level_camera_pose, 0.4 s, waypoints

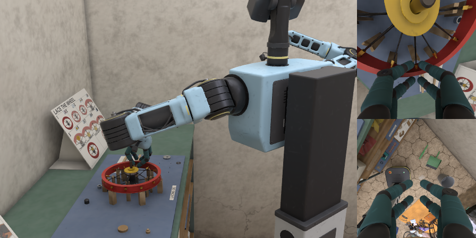R 402 350 1558, 0 100 0, 80 0 59, 13, tips 19 -14 131, 19 15 131, -19 15 131, -19 -14 131. L -172 590 1355, -19 95 25, -96 -24 16, 7, tips 19 11 130, 19 -12 131, -19 -10 130, -19 10 130. Base. Camera 683, -1 30 95, 100 2 0
R600588639500600500580500559013t500500500i500500500m500500500r500500500 L457647589481595525404476516007t500500500i500500500m500500500r500500500 B500500500

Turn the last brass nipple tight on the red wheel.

Rt500501500m500499500 L456648590501597524400499509006t500499501i500501500m500499500r500501500
